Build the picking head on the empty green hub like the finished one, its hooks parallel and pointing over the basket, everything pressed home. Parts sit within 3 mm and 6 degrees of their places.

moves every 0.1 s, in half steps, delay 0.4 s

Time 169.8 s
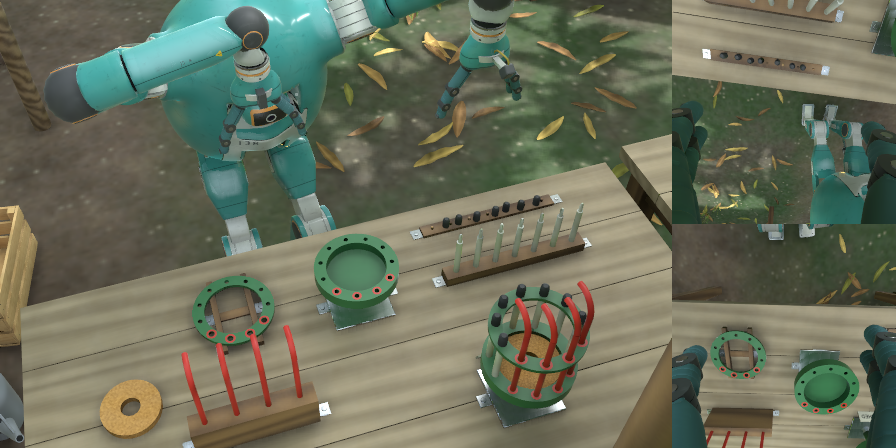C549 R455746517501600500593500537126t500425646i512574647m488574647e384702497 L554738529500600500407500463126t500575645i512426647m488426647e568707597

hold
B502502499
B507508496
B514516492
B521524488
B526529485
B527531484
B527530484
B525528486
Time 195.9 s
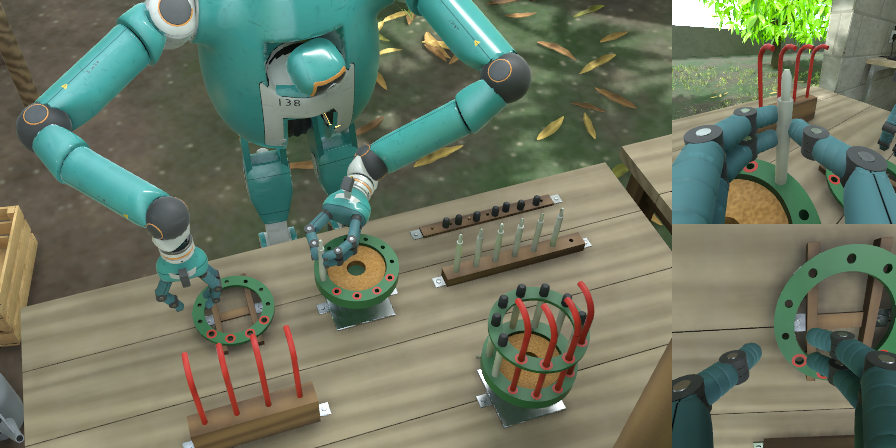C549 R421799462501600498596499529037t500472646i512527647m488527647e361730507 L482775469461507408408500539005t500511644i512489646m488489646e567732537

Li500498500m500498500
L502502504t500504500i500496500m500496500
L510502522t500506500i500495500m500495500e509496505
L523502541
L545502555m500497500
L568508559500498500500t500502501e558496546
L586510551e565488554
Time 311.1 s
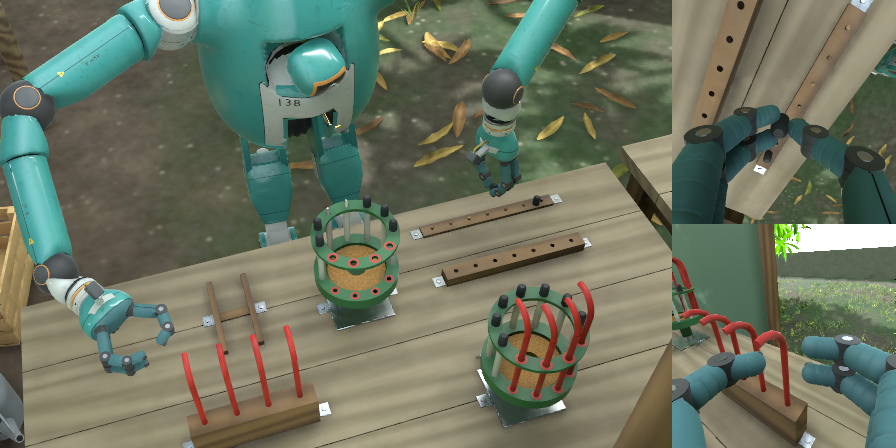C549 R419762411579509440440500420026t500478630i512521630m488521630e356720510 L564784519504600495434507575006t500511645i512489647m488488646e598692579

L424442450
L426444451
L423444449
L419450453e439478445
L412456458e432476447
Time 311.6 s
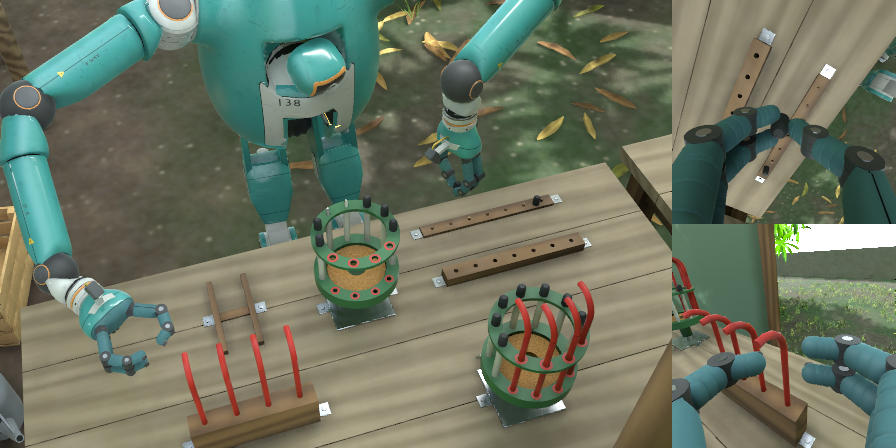C549 R419762411579509440440500420026t500478630i512521630m488521630e356720510 L543768505504600495434506575006t500511645i512489647m488488646e588685563

L405468465e430484447
L400480474e426488448
L395492480
L393496486
L394502490
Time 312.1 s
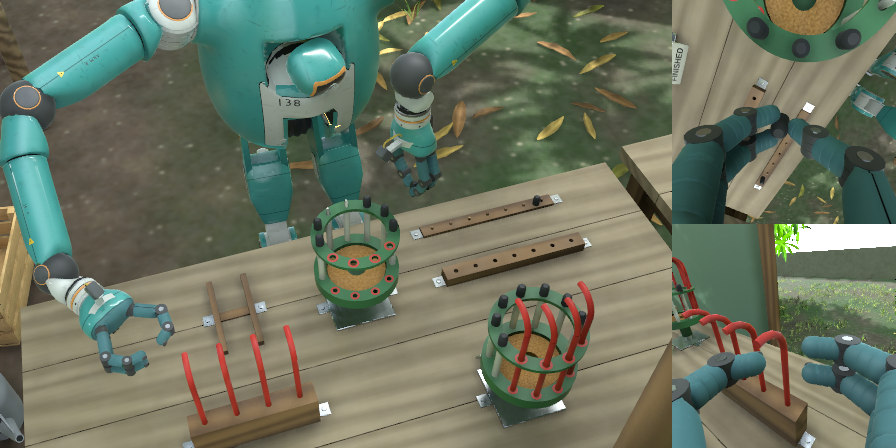C549 R419761411579509440440500420026t500478630i512521630m488521630e356720510 L521755493504600495434506575006t500511645i512489647m488488646e573680548

L400506490
L427518490e436508473
L457528492
L481522494
hold
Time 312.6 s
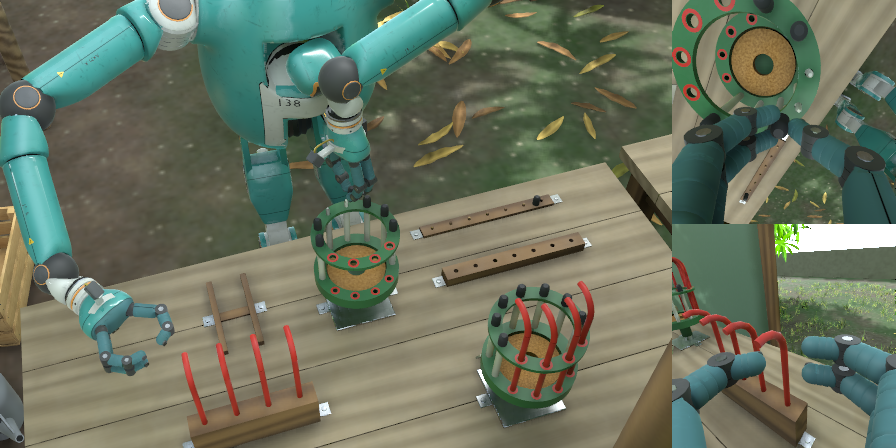C549 R419762411579509440440500420026t500478630i512521630m488521630e356720510 L492753489504600495434506575006t500511645i512489647m488488646e552679535

hold
hold
L500502500498502499500
L501508498
L501514498498500499500
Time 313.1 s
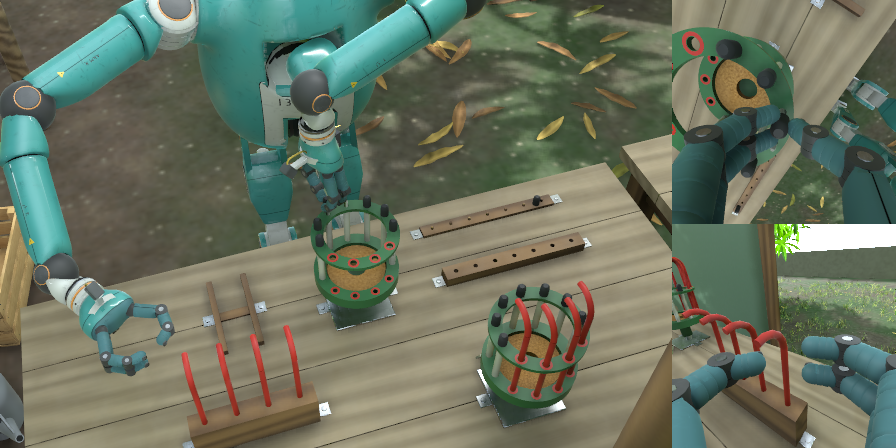C549 R419762411579509440440500420026t500478630i512521630m488521630e356720510 L484757488504600495434506575006t500511645i512489647m488488646e542681531

L502516501
L502512501
L500504500
hold
hold
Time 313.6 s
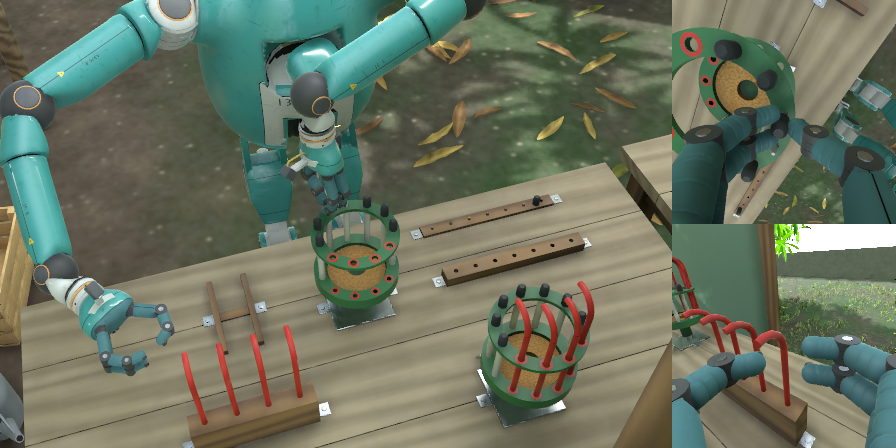C549 R419762411579509440440500420026t500478630i512521630m488521630e356720510 L484759488504600494434507575006t500511645i512489647m488488646e542682531

L500506500t500499500
L500512500i500501500
L500510500t500501500i500499500m500499500
L500504500t500502500i500497500m500497500
L500502500t500504500i500496500m500496500
L500504500t500505500i500495500m500495500
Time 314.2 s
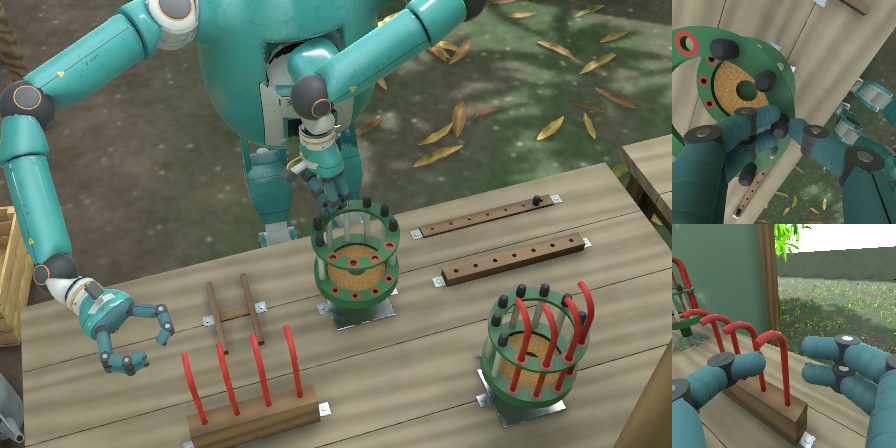C549 R419762411579509440440500420026t500478630i512521630m488521630e356720510 L484761488505600494434508575006t500511645i512489647m488488646e542682530

Lt500506500i500494500m500496500
L500500500t500505500i500496500m500497501
L500490500
L503478500m500498500
L514460502m500499500
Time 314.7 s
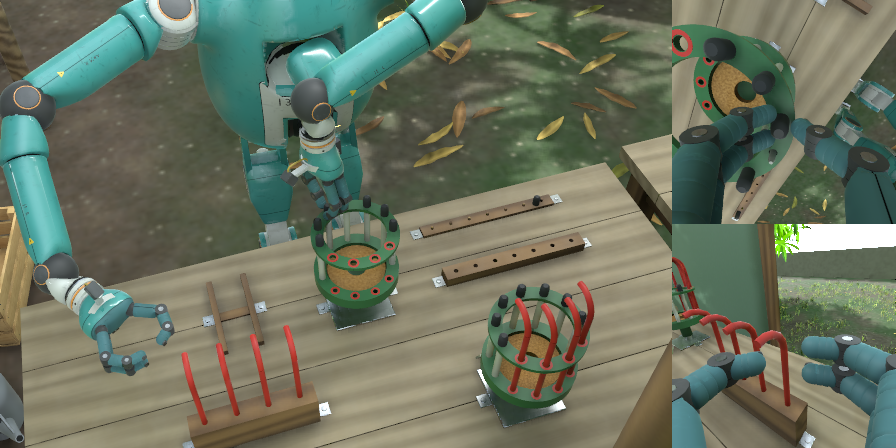C549 R419762411579509440440500420026t500478630i512521630m488521630e356720510 L484762488505600494434508575013t500515645i512485647m488485646e542683530

L531450503
L564464508
L594490510e573488535
L611504512e582494540
L610504514e580500543
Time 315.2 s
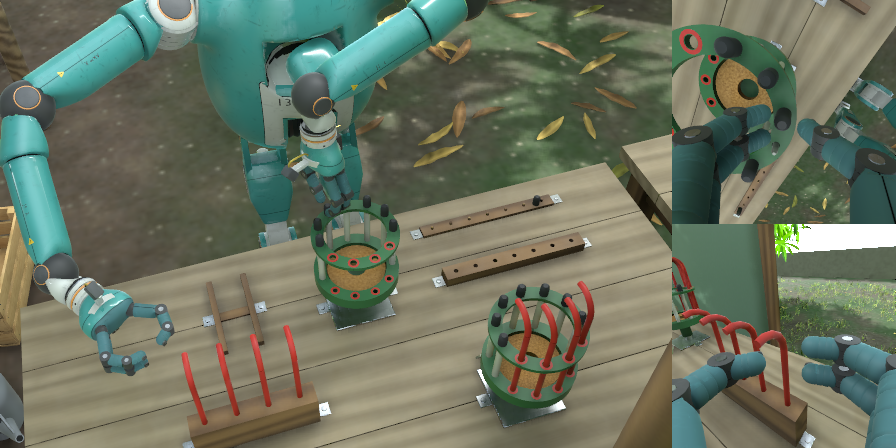C549 R419762411579509440440500420026t500478630i512521630m488521630e356720510 L485758488505600494434508575022t500520646i512481647m488481646e543681531

L606510518e578506547
L602510523e572504552
L602524533501500498500
L596534541
L590538546
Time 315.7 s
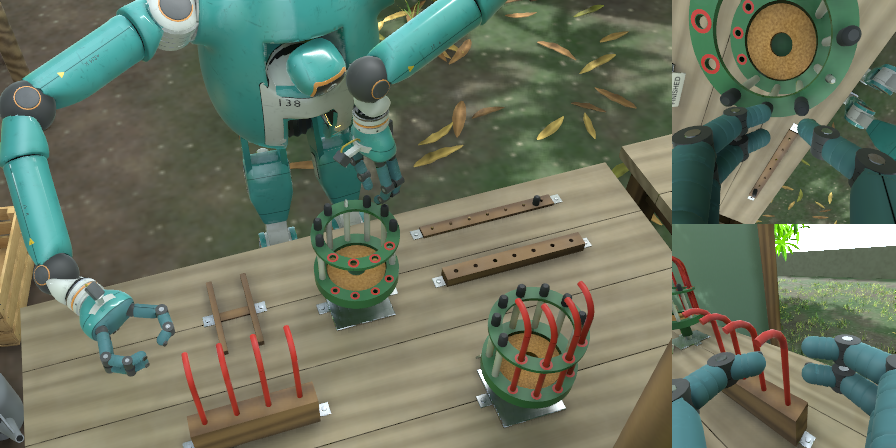C549 R419762411580509440440500420026t500478630i512521630m488521630e356720510 L509754490504600494434507575022t500520646i512481647m488481647e562679540

L586542551
L585544555e553518564
L583544554e549516569
L583546554e545518571
L583546554502500501500
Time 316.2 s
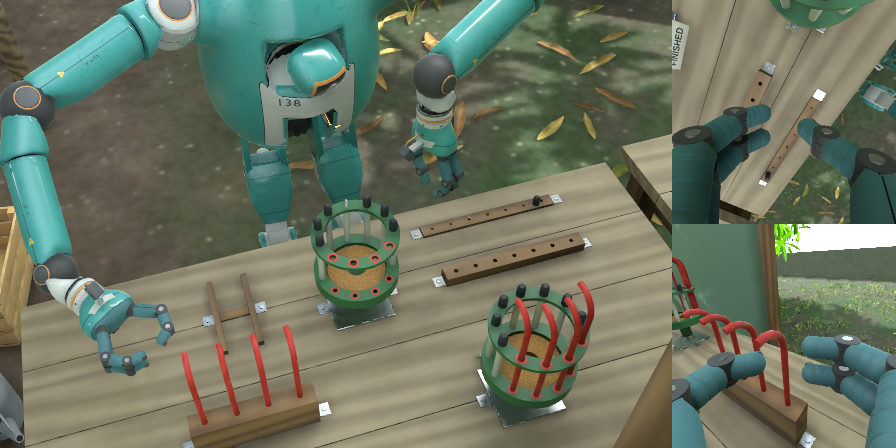C549 R419762411579509440440500420026t500478630i512521630m488521630e356720510 L535761499505600494434508575022t500520646i512481647m488481647e582682556

L583546554
L584542552
L585544555
L583544554
L584546552
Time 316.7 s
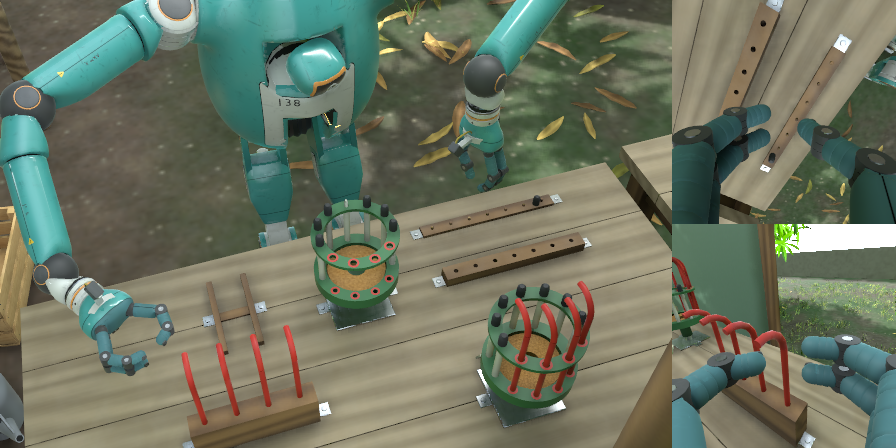C549 R419762411579509440440500420026t500478630i512521630m488521630e356720510 L558773514504600494434507575022t500520646i512481647m488481647e595687575

L583548551
L573558545
L558570537e505512510
L533568520
L510554506
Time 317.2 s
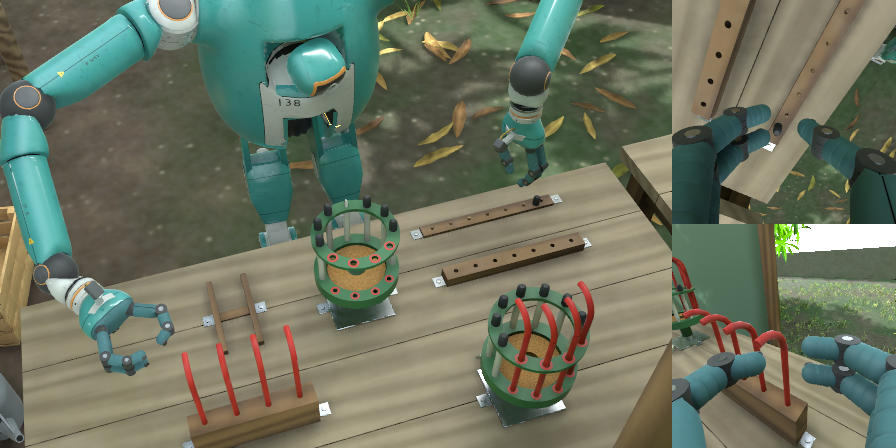C549 R419762411579509440440500420026t500478630i512521630m488521630e356720510 L581785528504600495434507575022t500520646i512481647m488481647e602693594

L502532501
L500510500
hold
hold
L498520499
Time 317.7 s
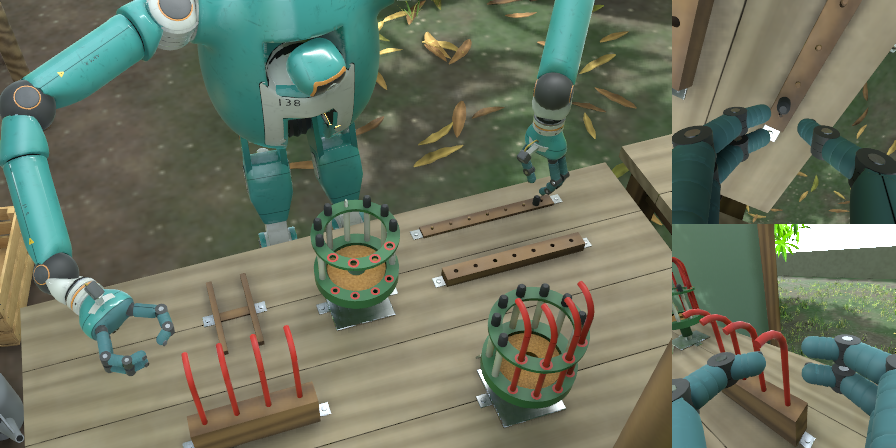C549 R419762411579509440440500420026t500478630i512521630m488521630e356720510 L594802536504600495434507575022t500520646i512481647m488481647e603697596

L498538499t500496500i500505500m500504500
L500544500503500500500t500495500m500505500
L500536500t500495500i500505500m500505500
L500522500t500495500i500505500m500505500
Lt500498499i500502499m500502499
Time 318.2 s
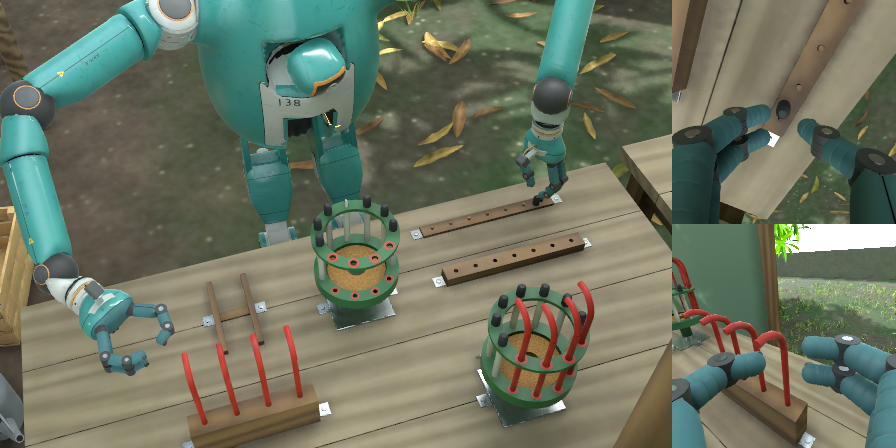C549 R419761411579509440440500420026t500478630i512521630m488521630e356720510 L594805535504600494434507575022t500520646i512481647m488481647e603698595

Lt500495498i500505498m500504498
hold
L500496500t500498500i500501500m500502500
L500476500
L497452497
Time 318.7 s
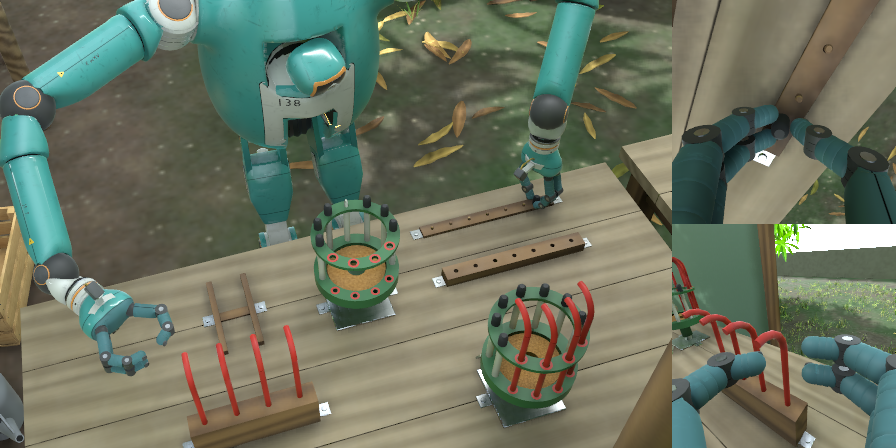C549 R419762411579509440440500420026t500478630i512521630m488521630e356720510 L594812535504600496434506575009t500514645i512487647m488487647e603702590

L481434489i500502500
L464424477t500498499m500502499
L444430464
L429442454e490476462
L421446450500500500500i500502499
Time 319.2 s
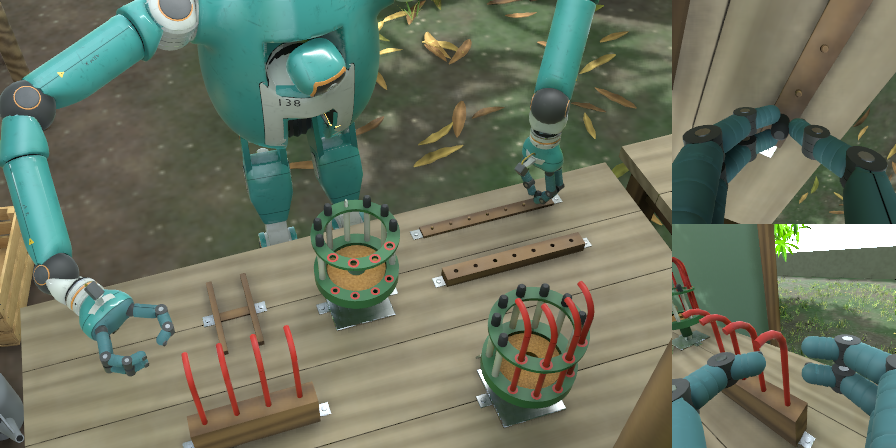C549 R419762411579509440440500420026t500478630i512521630m488521630e356720510 L594807535505600496434506575007t500512645i512489646m488488646e603700593

L421448450m500502500
L420448449t500497499
L421448450
L423448449e472474438
L421448450e466472436
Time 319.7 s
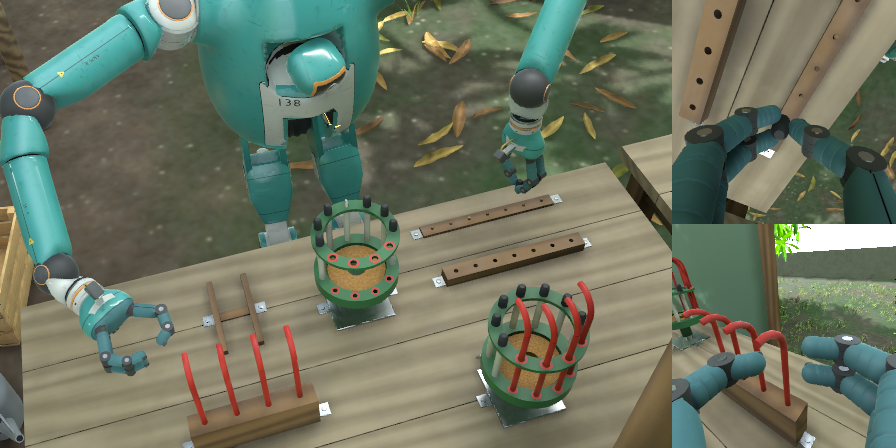C549 R419762411579509440440500420026t500478630i512521630m488521630e356720510 L578790526505600495434507575006t500512645i512489646m488488646e601694588

L421446450e461476435
L421448450e459478438
L423446449e455476439
L421448450e451476441
L420452452e446482440
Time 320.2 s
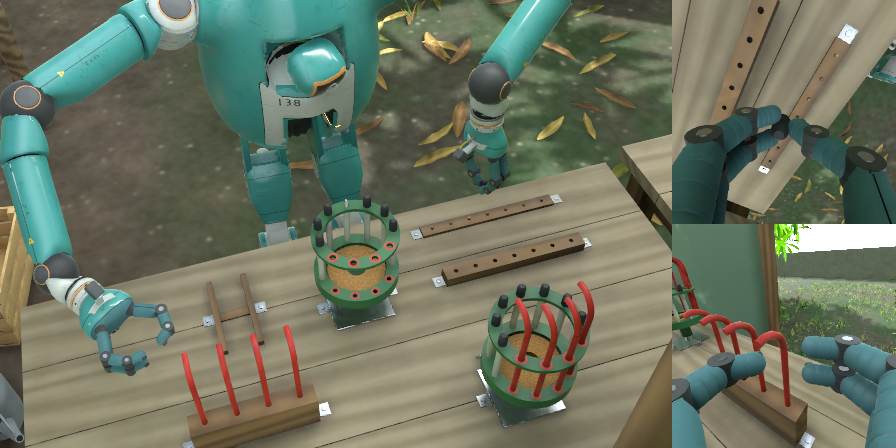C549 R419761411579509440440500420026t500478630i512521630m488521630e356720510 L557775512505600495434507575005t500511645i512490646m488488646e594688571

L417448452e441476446
L412456461499504502500e437478448
L404466470499508502500
L401478480500512500500
L396488492500516500500
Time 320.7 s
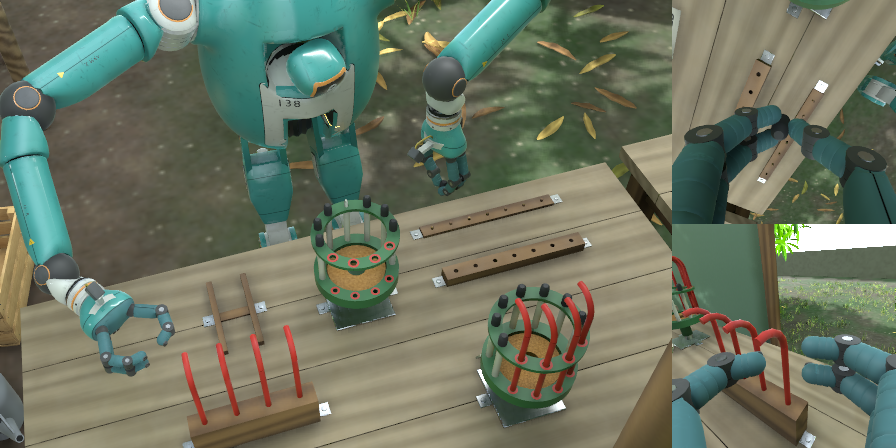C549 R419762411579509440440500420026t500478630i512521630m488521630e356720510 L535761499505600496434506575005t500511645i512490646m488488646e581682555

L397498500500518500500
L401504504499518502500e432494465
L425518501499512502500e446502471
L457528497
L481524497
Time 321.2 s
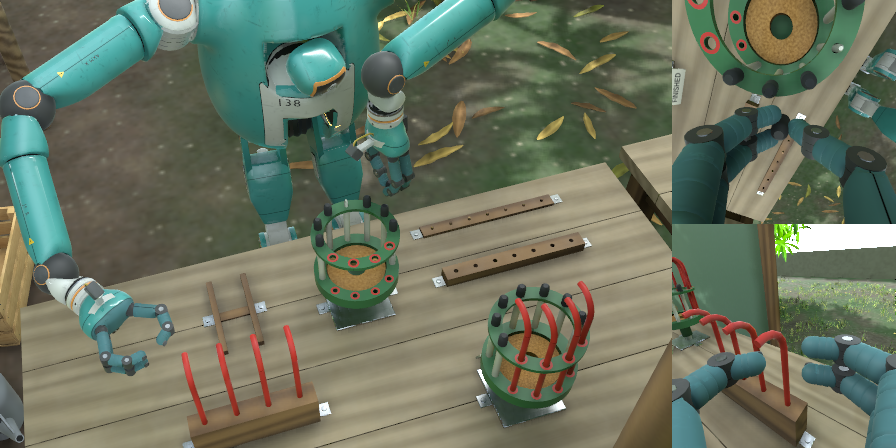C549 R419762411579509440440500420026t500478630i512521630m488521630e356720510 L509753493504600495441506580005t500511645i512490646m488488646e563678541

L497508497500500500500
hold
hold
L500506500498500499500
L500512500497500497500
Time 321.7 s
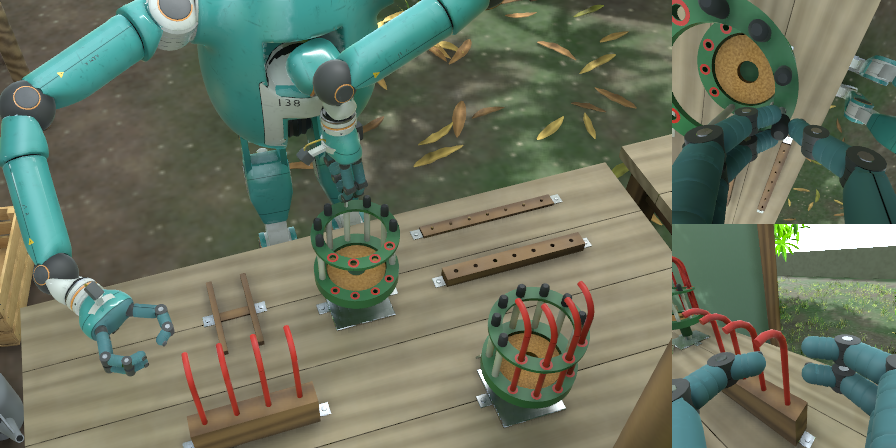C549 R419762411579509440440500420026t500478630i512521630m488521630e356720510 L492757493503600495448506585005t500511645i512490646m488488646e551680534

L500516500496500499500
L500518500
Lt500498500m500503499
hold
L500500500
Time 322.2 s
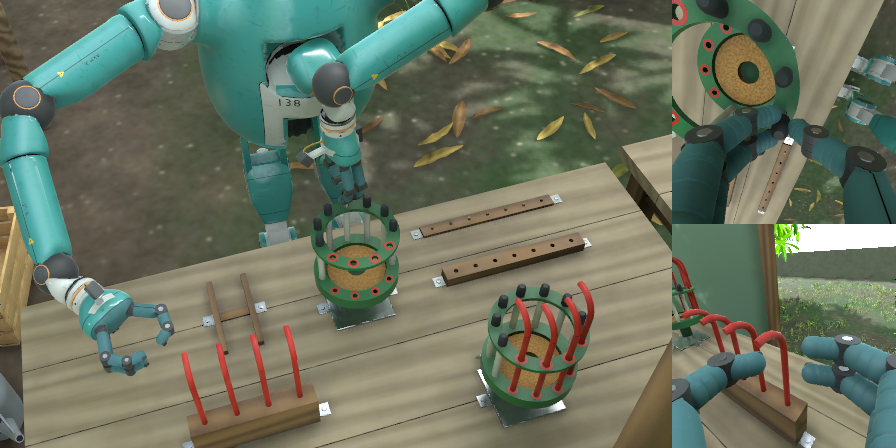C549 R419762411579509440440500420026t500478630i512521630m488521630e356720510 L492759493504600494448508585005t500511645i512490646m488488646e551680534

hold
hold
L500506500t500499500i500501500m500501500
L500512500t500501500i500499500m500499500
L500510500t500502500i500498500m500498500
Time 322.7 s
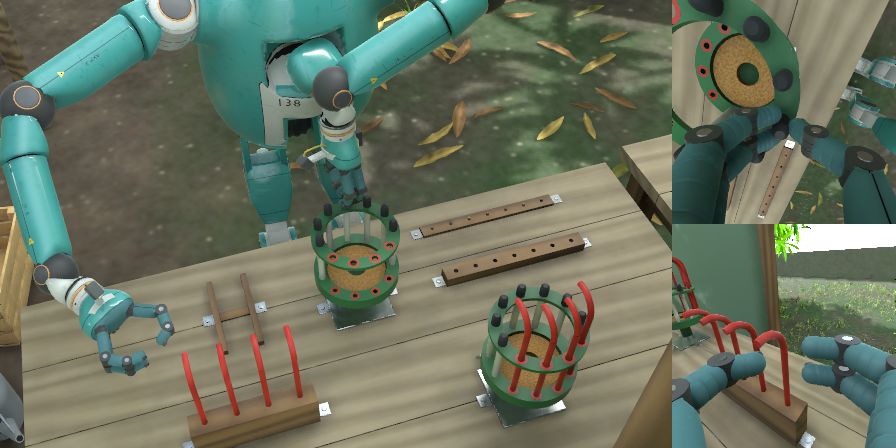C549 R419762411579509440440500420026t500478630i512521630m488521630e356720510 L492761493504600492448509585005t500512645i512490646m488489646e551681534

Lt500504500i500496500m500496500
L500504500t500505500i500495500m500495500
Lt500506500i500494500m500494500
L500502500i500495500
Lt500503500
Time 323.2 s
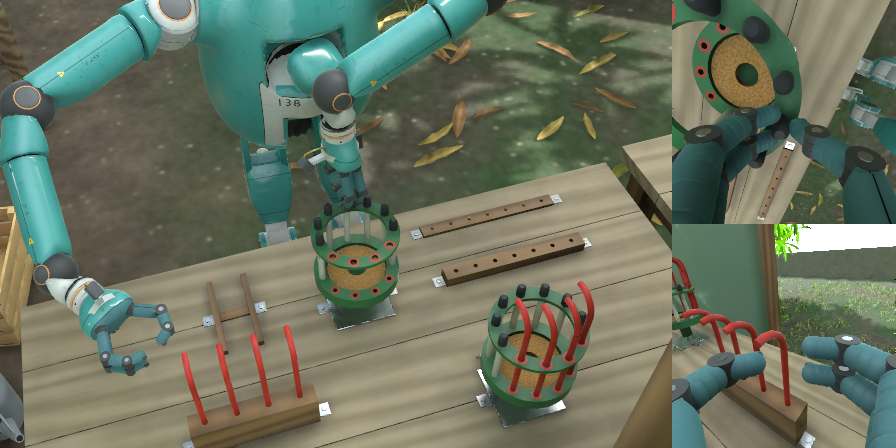C549 R419762411579509440440500420026t500478630i512521630m488521630e356720510 L492763493504600492448509585007t500513646i512489646m488488646e551682533

L500490500
L500478500t500504500i500496500m500496500
L498462496500496500500t500512500i500488500m500488500
L495452490500492500500t500517500i500483500m500483500
L492466485502480501500
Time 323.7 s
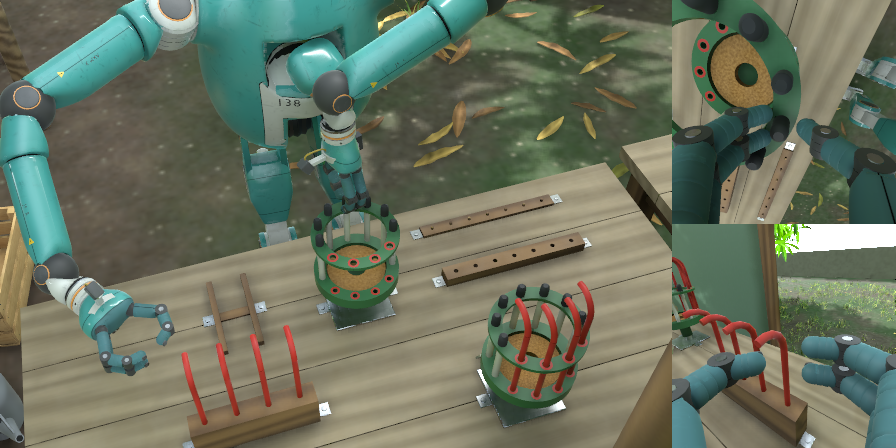C549 R419762411579509440440500420026t500478630i512521630m488521630e356720510 L492763493504600492448509585020t500520646i512482646m488482646e551682533

L492488482502470501500e480492496
L491500479502464501500e477496493
L490498475500464503500e475500492
L490498475500464503500
L490502475500464503500
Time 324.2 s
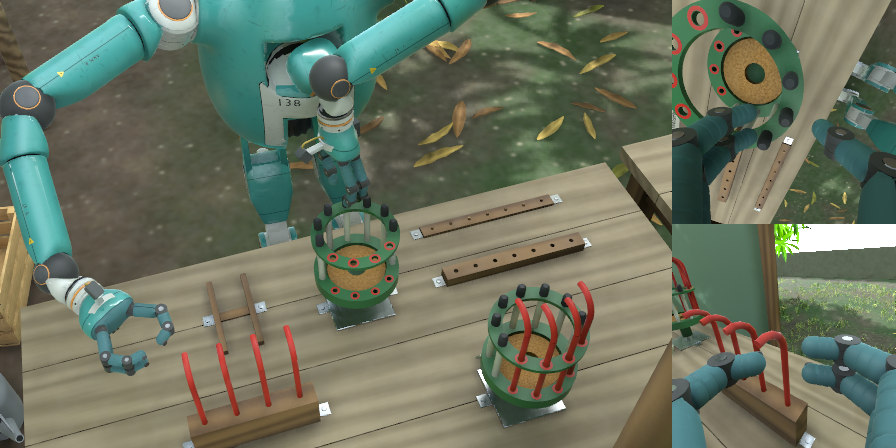C549 R419761411579509440440500420026t500478630i512521630m488521630e356720510 L491754491504600493442508581050t500534646i512468646m488467647e550679534

L490504475502464501500
L490500475500464503500
L488498477500464503500
L488500477500464503500
L488500474500464503500
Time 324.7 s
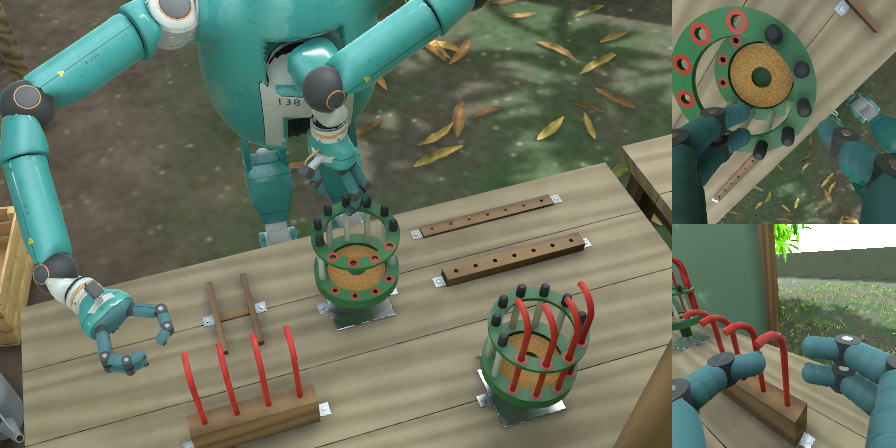C549 R419762411579509440440500420026t500478630i512521630m488521630e356720510 L489754485504600496418506558056t500537646i512464646m488464647e544679532

L488500474500464503500
L490500475500464503500e473504492
L491500477500464503500e474502493
L488500477500464503500
L488502477502464501500
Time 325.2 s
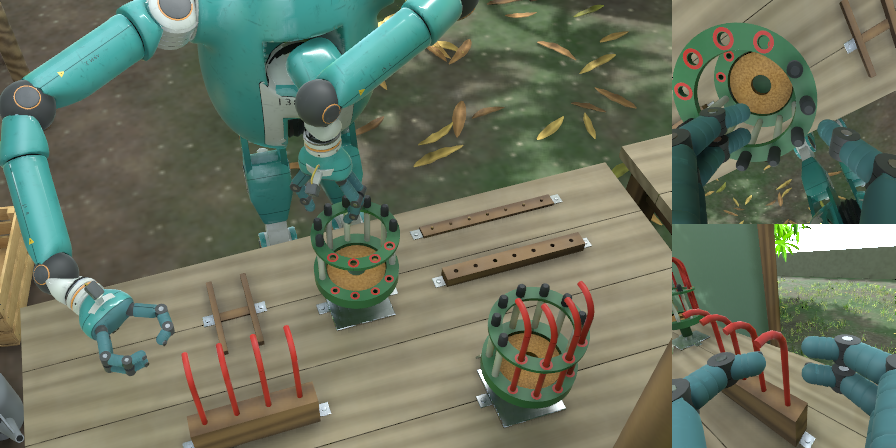C549 R419762411579509440440500420026t500478630i512521630m488521630e356720510 L486754478503600498404503527056t500537646i512464646m488464647e538682530

L490512478502468501500
L493526481500474503500
L496552489499484502500
L498576496
L500590500500500500500e495542488
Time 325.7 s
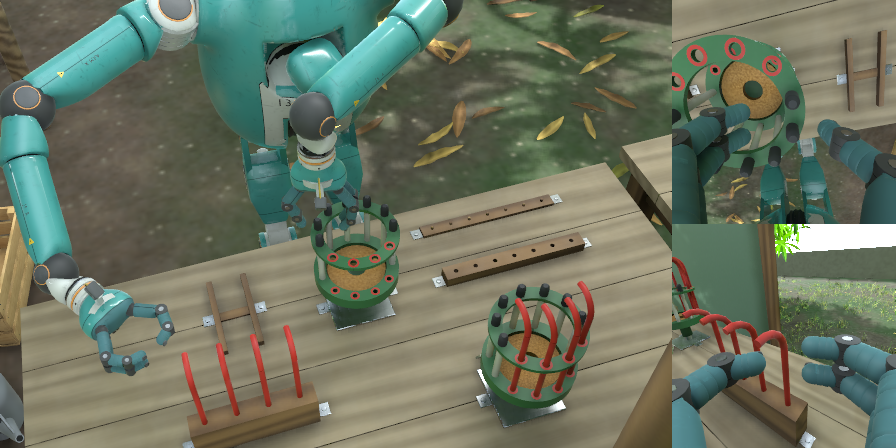C549 R419762411579509440440500420026t500478630i512521630m488521630e356720510 L483754472501600500400501494056t500537646i512464646m488464647e530684528

L500586500
L500572500
L500558500
L498548499
L497546500
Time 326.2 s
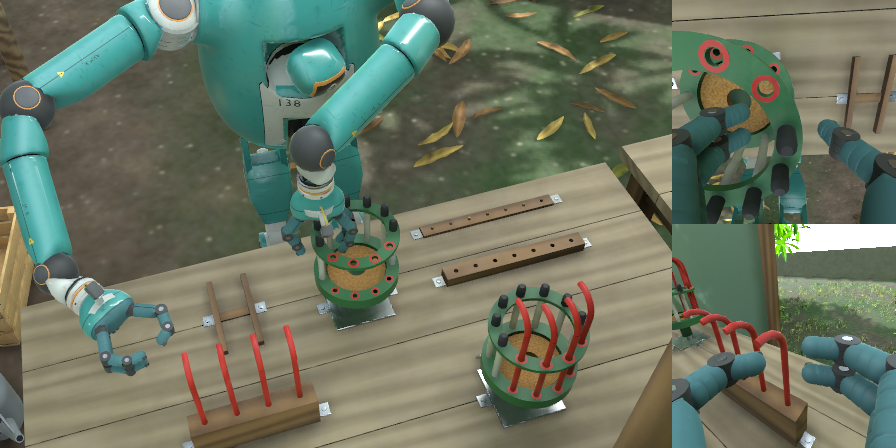C549 R419762411579509440440500420026t500478630i512521630m488521630e356720510 L482770469500600500402500481056t500537646i512464646m488464647e528693525

L498540499
L500546503
L502546504503506500500
L503540505504512498500
L505512507504516498500e504498498
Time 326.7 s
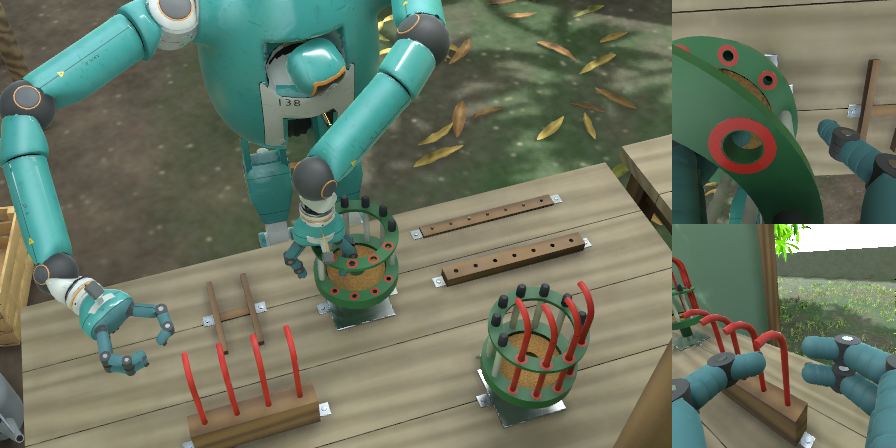C549 R419761411579509440440499420026t500478630i512521630m488521630e356720510 L481784468500600499402500481056t500537646i512464646m488464647e527701523

L505482510504520498500e509478502
L500474521501528498500
L495476536497534500500
L496490544499538502500
L500506543500538500500
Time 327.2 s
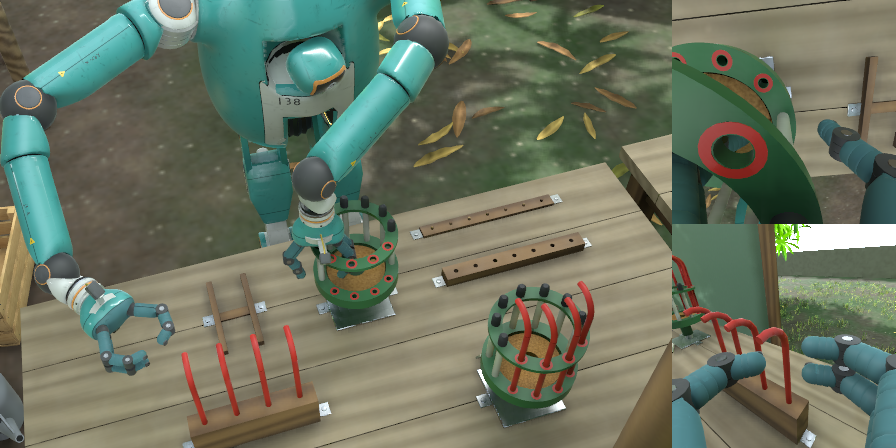C549 R419763412579509440440500420026t500478630i512521630m488521630e356721510 L481784468499600499401499487056t500537646i512464646m488464647e527702523

L499526526501530498500
L498540509501520498500
L496542502502516501500
L500544503502514501500
L503544503503510500500
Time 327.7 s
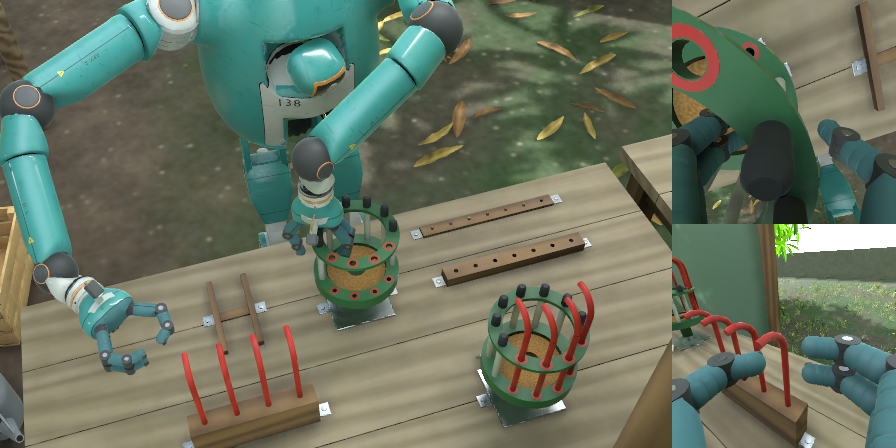C549 R419761411579509440440499420026t500478630i512521630m488521630e356720510 L481781477500600499402500518056t500537646i512464646m488464647e533696524

L505544504
Le491518495
hold
hold
L506510505505512497500
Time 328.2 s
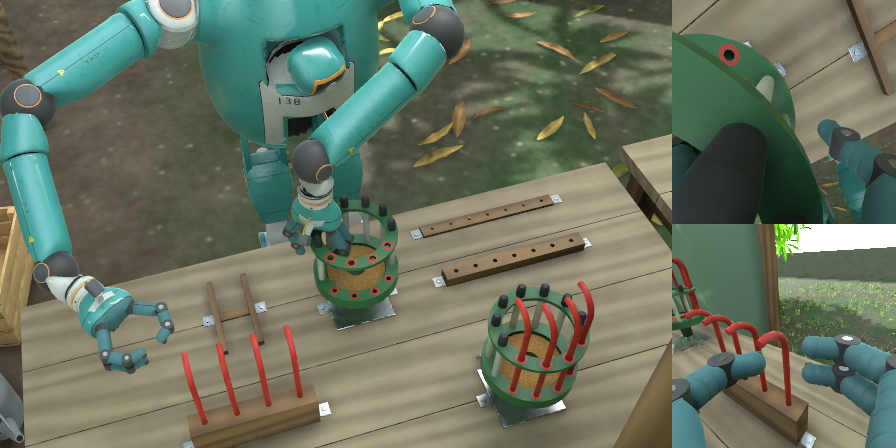C549 R419761412579509440440499420026t500478630i512521630m488521630e356720510 L480785478499600498405499532056t500537646i512464646m488464647e533699524

L509482508504526495500
L511476518501534498500
L513478530499536502500
L518492540500538500500
L521506537500538500500e529488509
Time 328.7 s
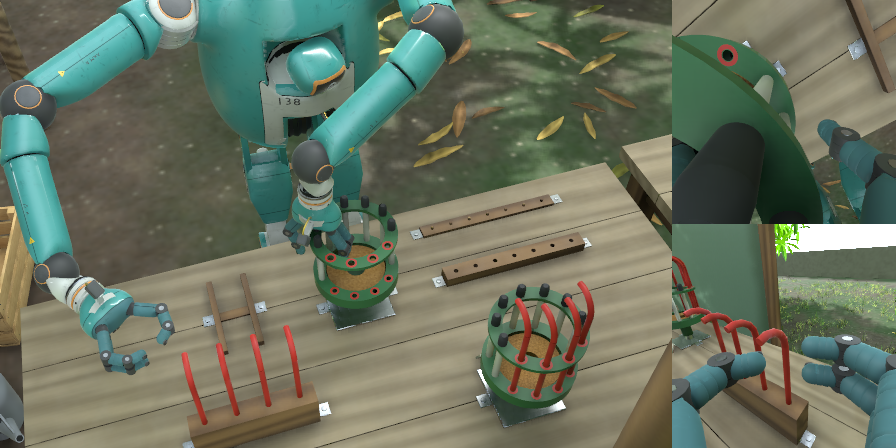C549 R419762412579509440440500420026t500478630i512521630m488521630e356721510 L480784478499600499407499536056t500537646i512464646m488464647e533698524

L513526522500528500500
L503540508500520500500
L500542503503516500500
L500540503503514500500
L502542501503514500500
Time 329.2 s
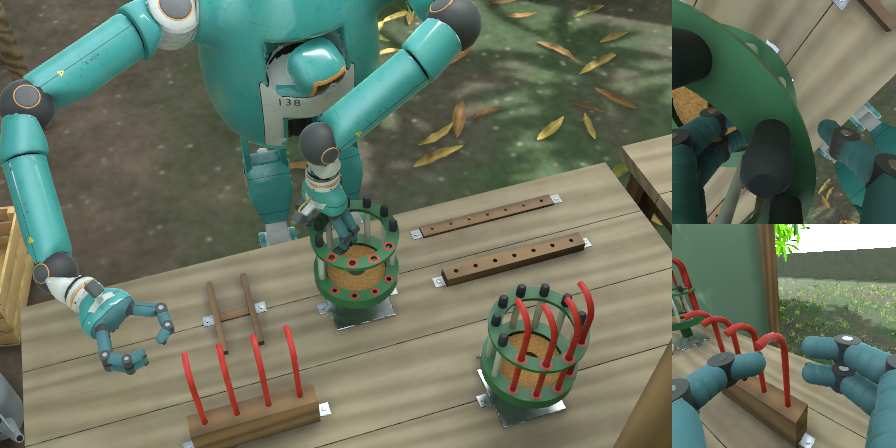C549 R419761411579509440440499420026t500478630i512521630m488521630e356720510 L484781486500600499424500565056t500537646i512464646m488464647e540694526

L503536503504514498500
L506510502505516497500
L509482502505518497500
L518476510501526498500
L528478519500534500500e532478515
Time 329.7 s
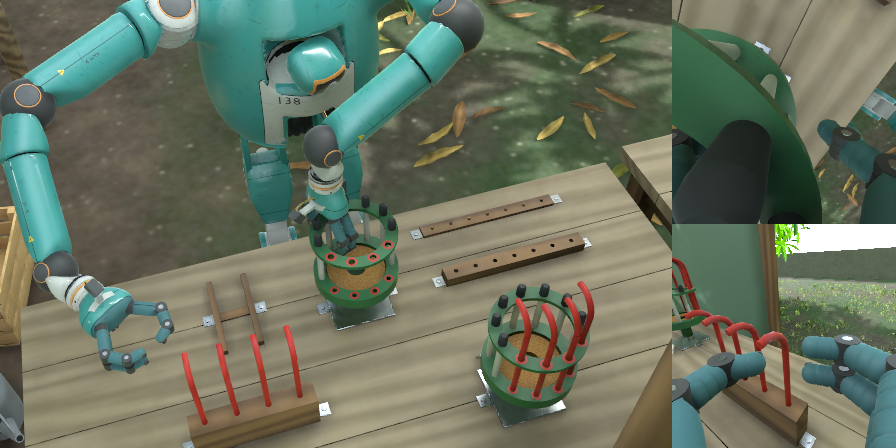C549 R419761412579509440440499420026t500478630i512521630m488521630e356720510 L484785487499600498435501576056t500537646i512464646m488464647e541696526

L537494524500538500500e537486516
L537508519500536500500e536498513
L523524510502528501500
L508540507503520500500
L499538502501516498500
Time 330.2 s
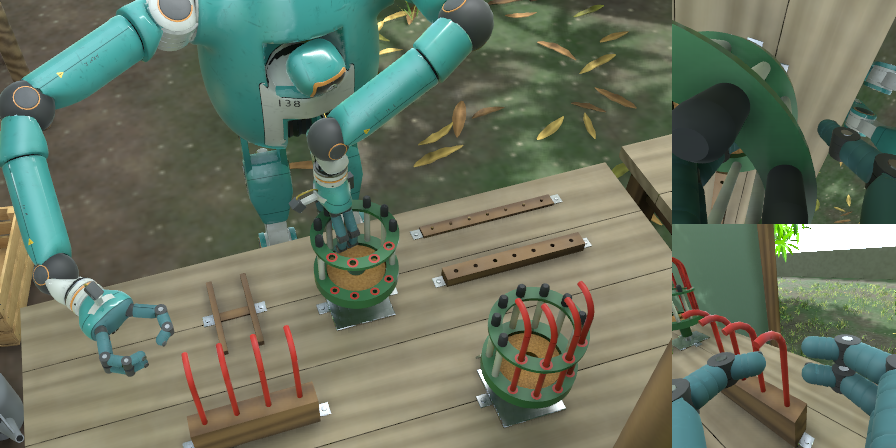C549 R419761411579509440440500420026t500478630i512521630m488521630e356720510 L488781489500600500454500589056t500537646i512464646m488464647e546694527

L500540503501514498500
L503540503503514500500
L503534503504514498500
L504508501504514498500
L507482501504518498500
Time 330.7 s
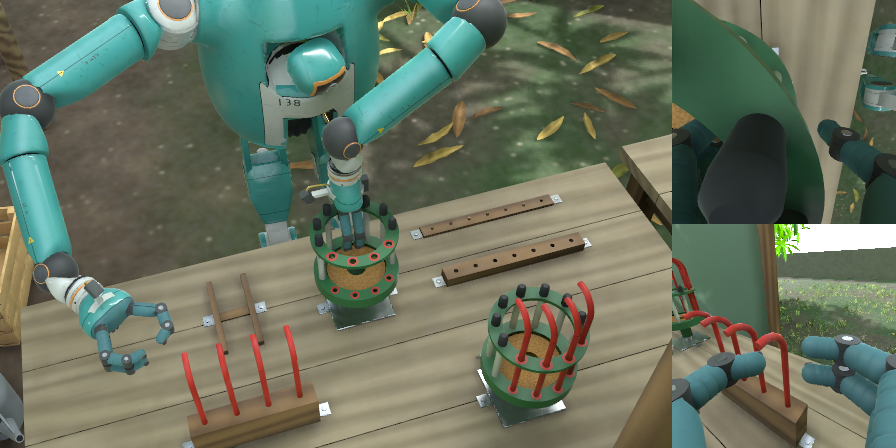C549 R419761411579509440440499420026t500478630i512521630m488521630e356720510 L493784492500600499475501597056t500537646i512464646m488464647e550696529

L521476500501526498500e513482509
L534478500500534500500
L543494500501538498500
L541506496501536498500
L527526497500528500500
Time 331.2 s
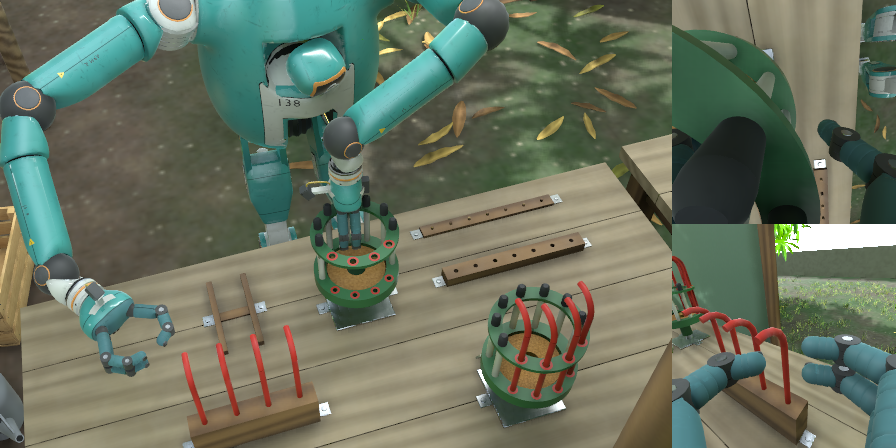C549 R419762411579509440440500420026t500478630i512521630m488521630e356720510 L493783492500600500491500600056t500537646i512464646m488464647e552696529

L510538501500520500500
L500538503500516500500
L500538503501514498500
L502538501503514500500
L502534501504514498500
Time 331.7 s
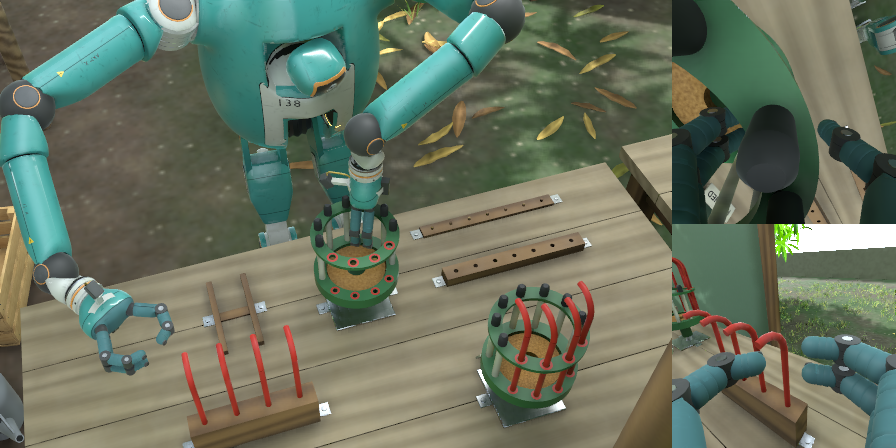C549 R419761411579509440440499420026t500478630i512521630m488521630e356720510 L502783491500600500522500598056t500537646i512464646m488464647e559696532

L502508501504516498500
L506482500505518497500e499486502
L518476492503526497500e503484505
L530478481500534500500
L535496478500536500500
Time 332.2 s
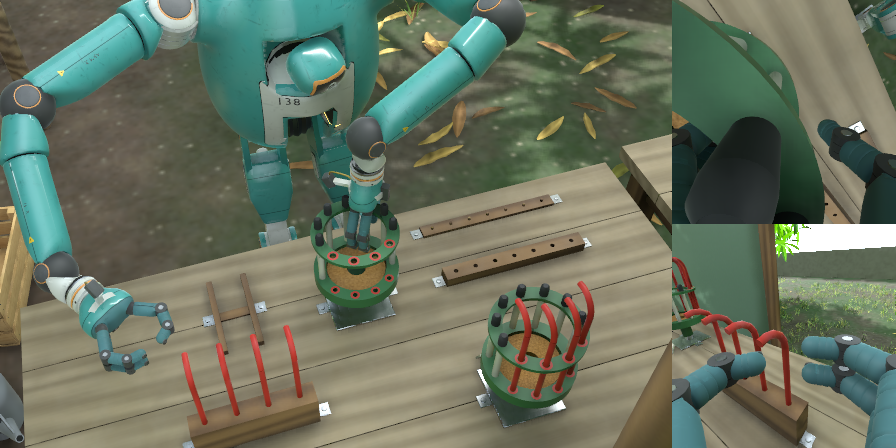C549 R419762412579509440440500420026t500478630i512521630m488521630e356720510 L502784491499600498536502593056t500537646i512464646m488464647e559698532

L532508475501536498500
L520524483500530500500
L507538495500522500500
L502540501500516500500
L500540503501514498500
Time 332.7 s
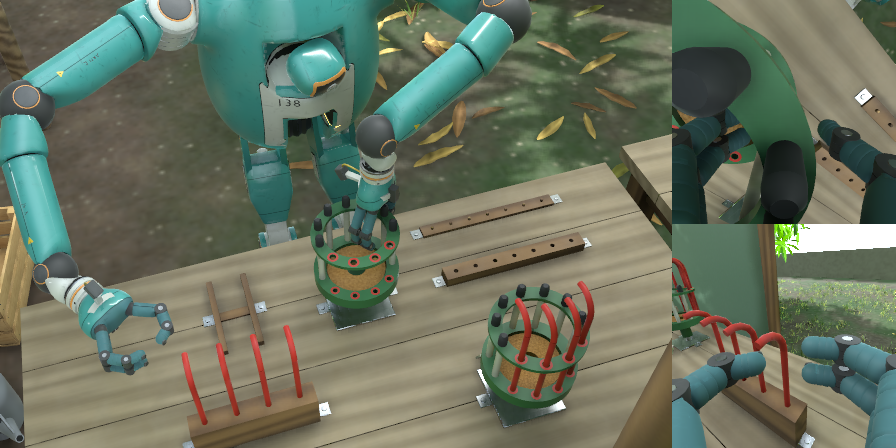C549 R419761411579509440440499420026t500478630i512521630m488521630e356720510 L508781488500600500559501581056t500537646i512464646m488464647e562697533

L502540504504514498500
L502534504504514498500
L500508503504516498500e495498496
L501482498504518498500
L509476484503526497500
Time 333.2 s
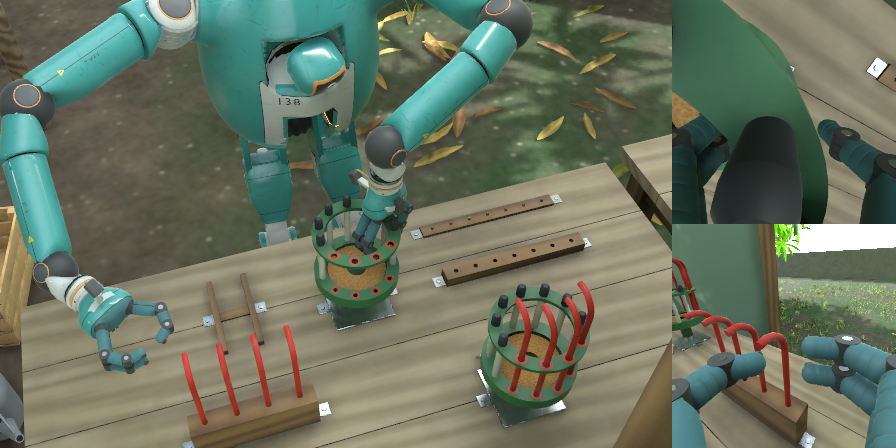C549 R419761412579509440440499420026t500478630i512521630m488521630e356720510 L510784485499600498574502567056t500537646i512464646m488464647e563701533

L516478469500534497500
L516494463500538500500
L512508462500536500500
L507528474500530500500
L504542490500522500500
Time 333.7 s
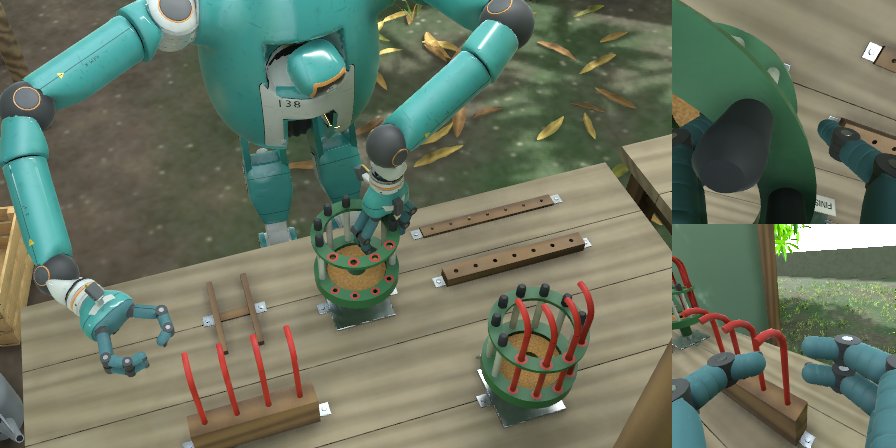C549 R419762411579509440440500420026t500478630i512521630m488521630e356720510 L511782484499600500585501553056t500537646i512464646m488464647e563700533

L503544500500516500500
L502544504501514498500e494518495
L500546506
hold
hold
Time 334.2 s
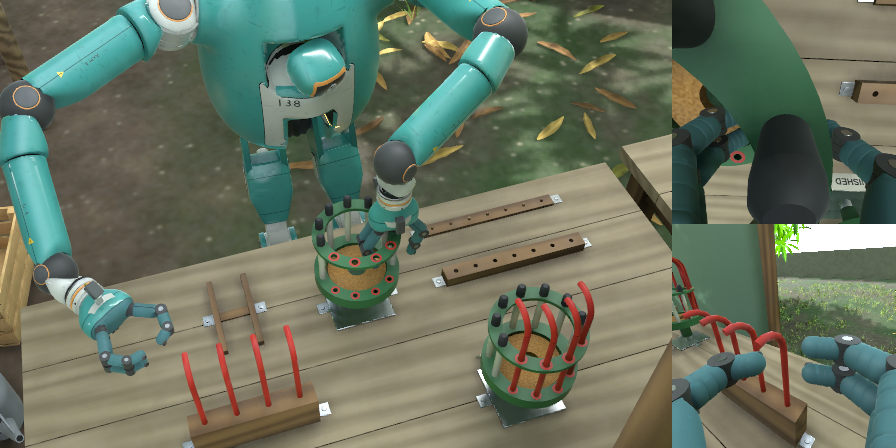C549 R419761411579509440440499420026t500478630i512521630m488521630e356720510 L514784476499600500596501527056t500537646i512464646m488464647e561705531

hold
L500512506
L500480506
L497454503
L497432500498500499500
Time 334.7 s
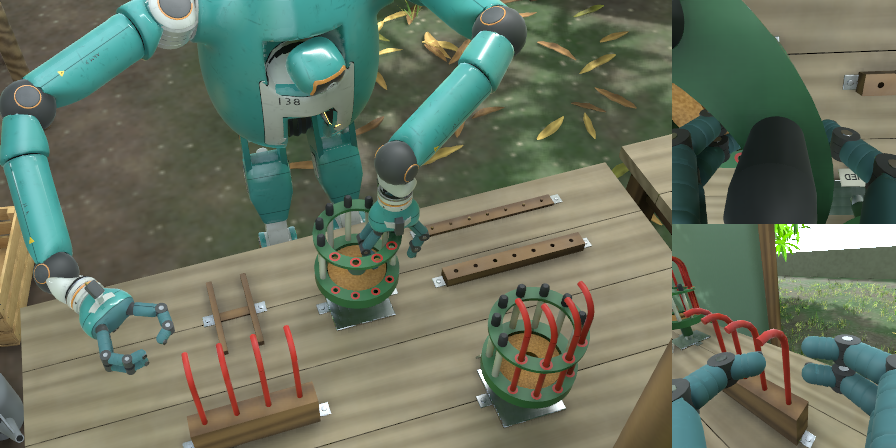C549 R419762412579509440440500420026t500478630i512521630m488521630e356720510 L514784476499600498598502521056t500537646i512464646m488464647e561705531

L500416503e498450511
L500404503e497444513
L500394500e495444515
L507400504e501452517
L533414520
